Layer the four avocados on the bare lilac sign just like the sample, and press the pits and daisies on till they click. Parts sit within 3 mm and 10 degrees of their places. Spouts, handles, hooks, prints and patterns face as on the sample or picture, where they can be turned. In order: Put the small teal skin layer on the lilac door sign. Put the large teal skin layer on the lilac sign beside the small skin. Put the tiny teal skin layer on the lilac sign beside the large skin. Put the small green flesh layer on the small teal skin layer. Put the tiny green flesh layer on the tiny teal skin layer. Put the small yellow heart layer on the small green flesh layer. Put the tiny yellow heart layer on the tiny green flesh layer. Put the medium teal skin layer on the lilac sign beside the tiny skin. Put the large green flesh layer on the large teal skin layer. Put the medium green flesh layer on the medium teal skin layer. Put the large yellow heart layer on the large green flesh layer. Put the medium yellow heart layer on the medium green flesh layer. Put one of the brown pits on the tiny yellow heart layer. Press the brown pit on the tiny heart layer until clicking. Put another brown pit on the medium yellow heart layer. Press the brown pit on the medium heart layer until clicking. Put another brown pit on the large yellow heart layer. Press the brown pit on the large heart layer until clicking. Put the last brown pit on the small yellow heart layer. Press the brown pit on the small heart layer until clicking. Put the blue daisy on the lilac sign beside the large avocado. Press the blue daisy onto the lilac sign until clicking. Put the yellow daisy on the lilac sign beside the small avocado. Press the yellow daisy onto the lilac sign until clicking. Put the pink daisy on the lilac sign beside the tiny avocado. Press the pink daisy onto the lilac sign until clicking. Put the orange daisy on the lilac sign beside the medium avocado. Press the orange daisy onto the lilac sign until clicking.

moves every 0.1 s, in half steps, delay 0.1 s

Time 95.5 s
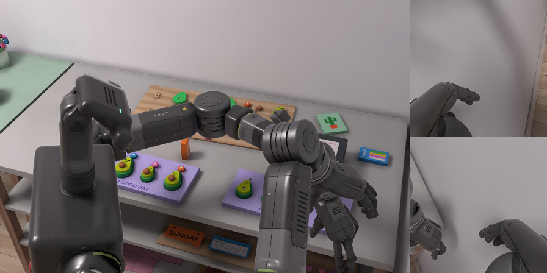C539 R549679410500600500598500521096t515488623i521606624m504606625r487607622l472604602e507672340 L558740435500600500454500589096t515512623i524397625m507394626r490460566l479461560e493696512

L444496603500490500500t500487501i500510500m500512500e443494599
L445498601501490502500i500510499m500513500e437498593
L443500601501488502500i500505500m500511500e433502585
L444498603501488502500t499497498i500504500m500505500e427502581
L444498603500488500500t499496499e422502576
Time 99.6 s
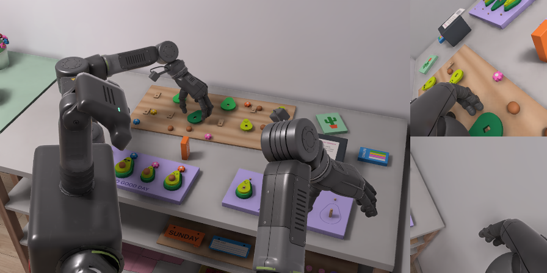C539 R549679410500600500598500521096t515488623i521606624m504606625r487607622l472604602e508672340 L479752587500600500412500548058t515490624i523417625m506416625r490460566l479461560e393698563

L498512499
hold
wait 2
Lt500495500i500505500m500505500
hold
Li500505500m500505500
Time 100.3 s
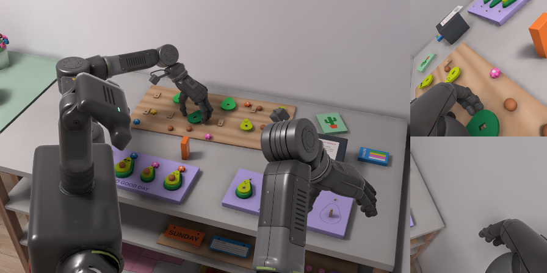C539 R549679410500600500598500521096t515488623i521606624m504606625r487607622l472604602e508672340 L479755587500600500412500547057t515489624i524418625m506417625r490460566l479461560e393698563

Lt500496500i500499500m500502500
Lt500496500i500499500m500499500
Lt500501500m500499500
Lt500496499i500504499m500504499
Lt501491499i500507500m500507499r500500498l500500498
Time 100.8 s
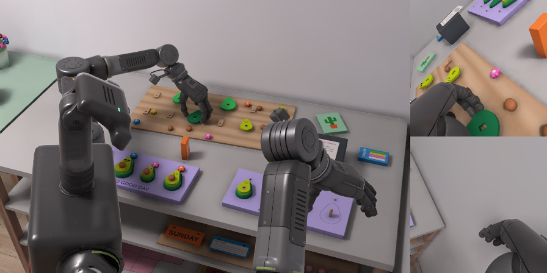C539 R549679410500600500598500520096t515488623i521606624m504606625r487607622l472604602e508672340 L479755587500600500412500547051t515485625i524419626m506419625r490460566l479461560e393698563

Lt501486498i499509499m500509498r500500497l500500497
Lr500500497l501500497
Lt501486498i499509499r500500497l501499497
Lr500500497
Lr500500497l500500498
